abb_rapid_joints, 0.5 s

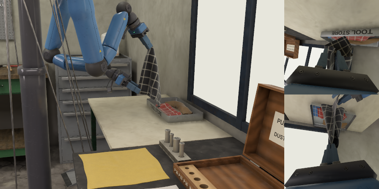R joints -39 10 138 -18 -112 4, 448 0 1175, 61 12 -78, -35 93 -12, 2. L joints -32 -27 113 -2 -26 2, 402 18 942, 74 -45 -50, 52 86 0, 27. Torso joints 786. Base. Camera -31 -1522 1289, 27 93 -23, 96 -28 1
T_ROB_R: MoveAbsJ [-39.1,10.0,138.2,-18.1,-112.0,3.8], vmax, fine, tool0;
T_ROB_R: g_MoveTo 1.9;
T_ROB_L: MoveAbsJ [-32.1,-26.8,113.4,-1.7,-26.5,2.1], vmax, fine, tool0;
T_ROB_L: g_MoveTo 27.3;
Set_torso [786.2];
Set_base [0.0,0.0,0.0];

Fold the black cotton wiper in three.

T_ROB_R: MoveAbsJ [-39.0,10.0,138.2,-18.1,-112.0,3.9], vmax, fine, tool0;
T_ROB_R: g_MoveTo 0.0;
T_ROB_L: MoveAbsJ [-31.9,-26.2,112.6,-1.3,-26.4,1.6], vmax, fine, tool0;
T_ROB_L: g_MoveTo 0.3;
Set_base [0.1,0.0,0.0];
